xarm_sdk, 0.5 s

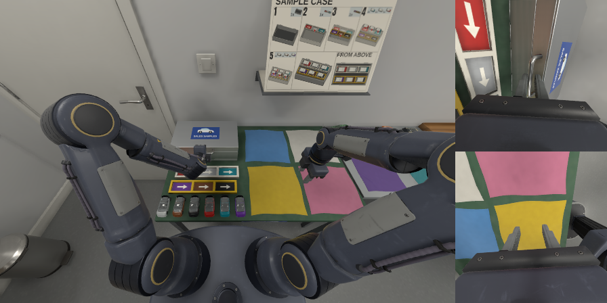R 360 -319 141, 0 0 -100, -100 0 0, 46. L 503 118 105, 77 0 -64, 64 0 77, 15. Base. Head 0 52. Camera 48 0 705, 61 0 -79, 0 -100 0
right.set_servo_cartesian([360.2, -319.3, 141.3, 179.9, 0.0, -89.9])
right.set_gripper_position(356)
left.set_servo_cartesian([503.3, 118.2, 104.9, 129.9, 0.1, 90.1])
left.set_gripper_position(113)
base.move(0.0, 0.0, 0.0)
head.move(0.1, 52.1)

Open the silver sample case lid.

right.set_servo_cartesian([360.1, -319.3, 141.3, 179.9, 0.0, -89.9])
left.set_servo_cartesian([512.9, 118.2, 145.7, 129.5, -0.3, 90.1])
left.set_gripper_position(110)
base.move(-0.1, 0.0, 0.0)
